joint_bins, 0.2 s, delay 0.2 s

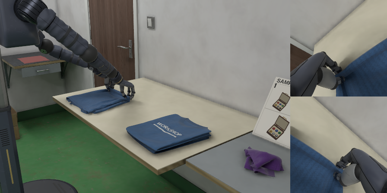R joints 46 9 -82 44 11 -36 73, 637 -87 826, 7 0 -100, 100 0 7, 5, tips 14 35 124, 20 53 126, 4 56 126, -13 54 122, -29 55 110. L joints 36 11 -56 48 4 -36 54, 638 125 827, 7 0 -100, -100 0 -7, 6, tips 16 -32 125, 22 -52 126, 4 -55 126, -13 -52 122, -29 -55 110. Torso joints 903. Base. Camera -390 -1737 1489, 55 77 -32, 81 -58 -2

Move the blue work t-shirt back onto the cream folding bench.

131 128 121 128 131 129 132 98 128 125 128 128 128 128 128 129 128 128 132 127 128 129 128 129 128 128 128 129 128 128 98 128 130 128 128 128 128 128 127 128 128 125 128 128 128 128 128 128 128 128
